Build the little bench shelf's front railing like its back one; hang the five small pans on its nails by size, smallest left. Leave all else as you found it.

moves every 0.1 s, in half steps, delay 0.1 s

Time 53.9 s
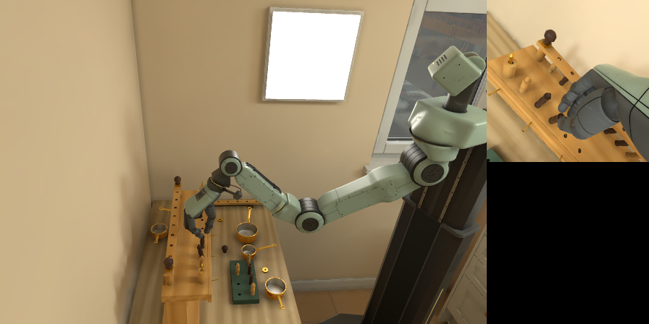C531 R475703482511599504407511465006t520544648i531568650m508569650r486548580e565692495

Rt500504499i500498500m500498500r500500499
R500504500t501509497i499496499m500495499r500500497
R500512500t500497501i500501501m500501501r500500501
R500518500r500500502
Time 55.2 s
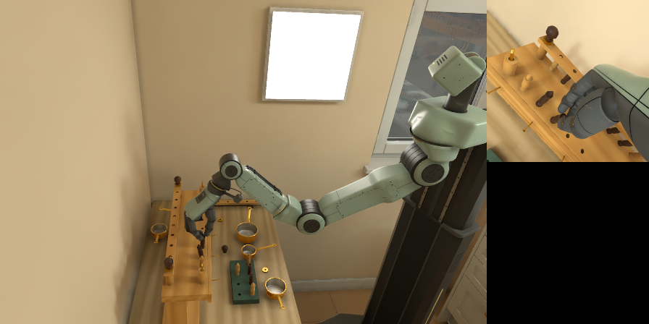C531 R475706482510599504407511465003t519543649i531567650m508564648r486549580e566693495

R499462494500496500500t500496500i500505500m500513503
R500452488499492504500t500492500i500508500m499509499
R506458467495480509500t500490500i500510500m499506498
R509468448492470513500t500492500i500508500m500503498
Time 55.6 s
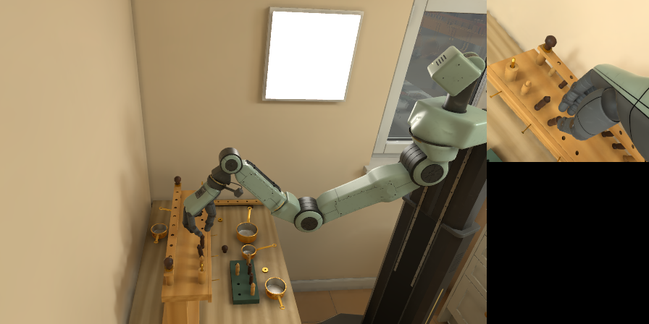C531 R475699481509599504408510462016t519540649i531572650m508578652r486549580e564690495

R507492449491470511500m500501499
R505514463495474509500
R502524482
R501526494498496500500
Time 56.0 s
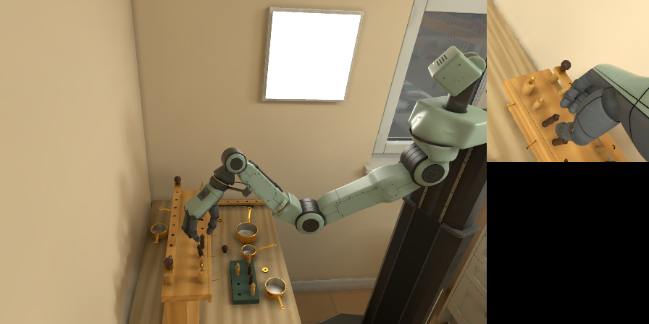C531 R476696471501600501417501445028t519533649i531580650m508580650r486549580e565692493

R502518500
R500506500
hold
hold
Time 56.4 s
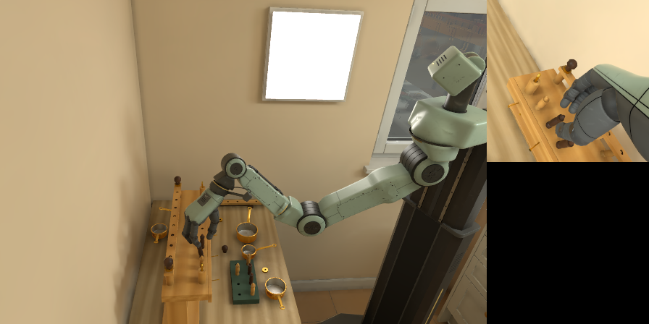C531 R476700470500600500419500441029t519532649i531580650m508580650r486549580e567694493

R496516501
R490532501
R492540501
R496538501t500503500i500498500m500498500
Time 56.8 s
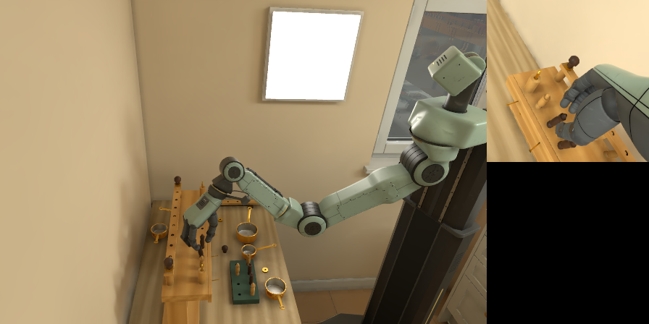C531 R474704470500600500419500441029t519532649i531580650m508580650r486549580e567695493

R498536500t500506500i500494500m500495500
R500528500t500506500m500495500
R502516500t500505500i500494500m500495500
Rt500505500i500494500m500495500
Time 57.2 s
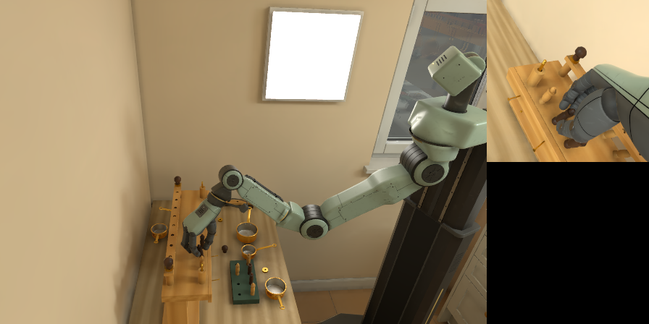C531 R474712470500600500419500442018t519538649i531575650m508576650r486549580e570698493

Rt500505500i500494500m500495500
Rt500505500m500494500
R500500500t501506498i499496498m500497498r500500499
Rt501512495i499494497m500495497r500500496
